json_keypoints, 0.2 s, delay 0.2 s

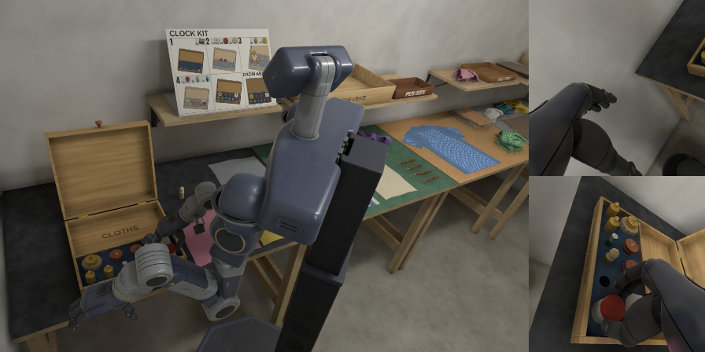R 361 43 62, -2 -1 -100, 85 53 -2, 30, tips 15 23 124, 23 68 125, 6 68 125, -10 43 56, -22 42 51. L 309 382 194, 0 0 -100, -91 -42 0, 96, tips 15 12 123, 21 -106 124, 4 -106 125, -13 -107 122, -28 -104 102. Base. Camera -90 742 996, 21 -78 -59, -92 -36 15
{"right": {"points": [362.6, 43.4, 182.4, 339.4, 29.3, 62.8, 381.9, 55.8, 62.0], "thumb": [15.4, 23.0, 124.4], "index": [23.3, 68.4, 124.9], "middle": [5.9, 67.8, 125.5], "ring": [-10.4, 42.8, 55.8], "little": [-21.8, 41.6, 51.4]}, "left": {"points": [308.2, 382.4, 314.3, 256.3, 357.4, 194.2, 361.4, 406.3, 194.5], "thumb": [15.0, 12.0, 123.1], "index": [21.1, -105.7, 124.2], "middle": [4.0, -106.2, 125.3], "ring": [-12.5, -106.9, 121.5], "little": [-28.1, -104.4, 102.2]}, "base": [0.0, 0.0, 0.000]}

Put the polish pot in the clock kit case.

{"right": {"points": [362.6, 43.1, 172.0, 345.6, 32.9, 52.3, 375.6, 51.7, 51.7], "thumb": [15.6, 37.0, 121.4], "index": [22.5, 62.5, 123.4], "middle": [5.9, 60.0, 122.7], "ring": [-10.6, 43.2, 55.6], "little": [-21.3, 41.5, 51.4]}, "left": {"points": [308.3, 382.4, 314.3, 256.3, 357.3, 194.2, 361.5, 406.3, 194.5]}}
